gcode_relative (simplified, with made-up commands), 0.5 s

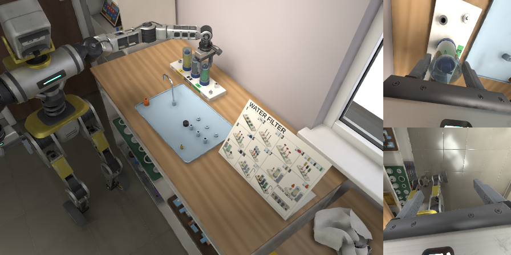R 288 -283 298, 0 0 -100, 0 -100 0, 110. L 296 723 140, 0 0 -100, -13 -99 0, 68. Base. Camera 1129 -305 1111, -45 50 -74, 74 67 0

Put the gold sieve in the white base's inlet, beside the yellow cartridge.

T2 G91 G1 X3.1 Y-4.8 Z50.8 A0.0 B0.0 C0.5 S67.6
